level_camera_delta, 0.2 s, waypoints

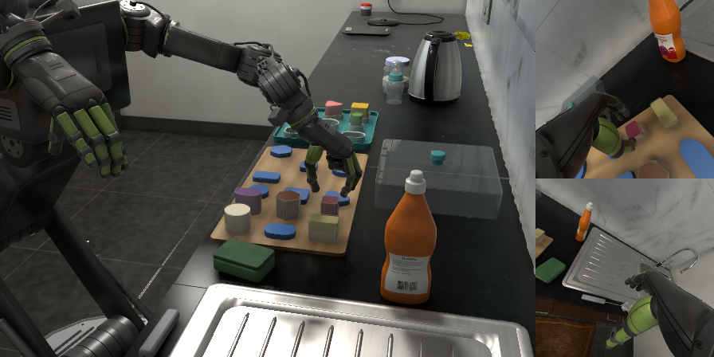R -247 312 735, 0 100 0, 87 0 -50, 96, tips 15 -12 123, 21 106 124, 4 106 125, -13 107 122, -28 104 102. L 115 521 1047, -1 100 1, -97 -1 24, 41, tips 15 -19 124, 23 -75 125, 7 -75 125, -10 -41 66, -22 -39 59. Base. Camera 602, -1 43 90, 100 1 0

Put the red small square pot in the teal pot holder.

R500500500500500500500t500500500 L500509501t500500500i500500500m500501500r500500500l500500499 B500500500
